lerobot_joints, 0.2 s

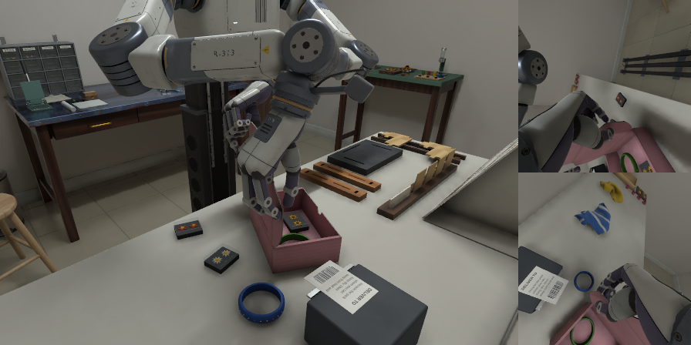R joints 58 40 -55 77 44 -110 123, 599 -357 961, 4 22 -97, -17 -96 -22, 13, tips 15 32 124, 24 60 126, 6 61 126, -10 40 66, -21 39 59. L joints 55 1 -83 98 49 -54 -35, 379 -238 959, 44 -24 -87, 48 88 0, 4, tips 15 -33 124, 15 -61 125, 6 -44 74, -10 -40 66, -22 -39 60. Torso joints 785. Camera 896 -671 1224, -66 61 -44, 68 74 0
{"right_j1.pos": 57.6, "right_j2.pos": 40.1, "right_j3.pos": -55.1, "right_j4.pos": 77.1, "right_j5.pos": 43.5, "right_j6.pos": -110.2, "right_j7.pos": 123.5, "right_grip.pos": 14, "right_thumb_x.pos": 15.2, "right_thumb_y.pos": 32.3, "right_thumb_z.pos": 124.3, "right_index_x.pos": 24.0, "right_index_y.pos": 59.7, "right_index_z.pos": 125.9, "right_middle_x.pos": 6.5, "right_middle_y.pos": 60.9, "right_middle_z.pos": 125.5, "right_ring_x.pos": -9.8, "right_ring_y.pos": 40.4, "right_ring_z.pos": 65.7, "right_little_x.pos": -21.5, "right_little_y.pos": 39.4, "right_little_z.pos": 59.2, "left_j1.pos": 54.7, "left_j2.pos": 0.9, "left_j3.pos": -82.8, "left_j4.pos": 98.4, "left_j5.pos": 49.1, "left_j6.pos": -54.4, "left_j7.pos": -35.1, "left_grip.pos": 4, "left_thumb_x.pos": 15.3, "left_thumb_y.pos": -33.1, "left_thumb_z.pos": 124.2, "left_index_x.pos": 15.4, "left_index_y.pos": -61.4, "left_index_z.pos": 125.2, "left_middle_x.pos": 6.4, "left_middle_y.pos": -43.5, "left_middle_z.pos": 74.0, "left_ring_x.pos": -9.9, "left_ring_y.pos": -40.4, "left_ring_z.pos": 65.9, "left_little_x.pos": -21.7, "left_little_y.pos": -39.3, "left_little_z.pos": 59.7, "t1.pos": 784.6}

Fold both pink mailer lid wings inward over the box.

{"right_j1.pos": 57.4, "right_j2.pos": 40.1, "right_j3.pos": -55.1, "right_j4.pos": 77.0, "right_j5.pos": 43.4, "right_j6.pos": -109.8, "right_j7.pos": 123.5, "right_grip.pos": 4, "right_thumb_x.pos": 15.2, "right_thumb_y.pos": 36.3, "right_thumb_z.pos": 124.3, "right_index_x.pos": 24.0, "right_index_y.pos": 52.7, "right_index_z.pos": 125.9, "right_middle_x.pos": 6.5, "right_middle_y.pos": 54.9, "right_middle_z.pos": 125.5, "right_ring_x.pos": -9.8, "right_ring_y.pos": 40.3, "right_ring_z.pos": 64.9, "right_little_x.pos": -21.3, "right_little_y.pos": 39.4, "right_little_z.pos": 58.6, "left_j1.pos": 54.5, "left_j2.pos": 0.9, "left_j3.pos": -83.0, "left_j4.pos": 98.1, "left_j5.pos": 49.0, "left_j6.pos": -54.1, "left_j7.pos": -35.2, "left_grip.pos": 0, "left_thumb_x.pos": 15.3, "left_thumb_y.pos": -37.1, "left_thumb_z.pos": 124.2, "left_index_x.pos": 16.4, "left_index_y.pos": -57.4, "left_index_z.pos": 125.2, "left_middle_x.pos": 6.3, "left_middle_y.pos": -43.5, "left_middle_z.pos": 74.1, "left_ring_x.pos": -10.0, "left_ring_y.pos": -39.9, "left_ring_z.pos": 65.3, "left_little_x.pos": -21.5, "left_little_y.pos": -39.3, "left_little_z.pos": 59.8, "t1.pos": 784.6}
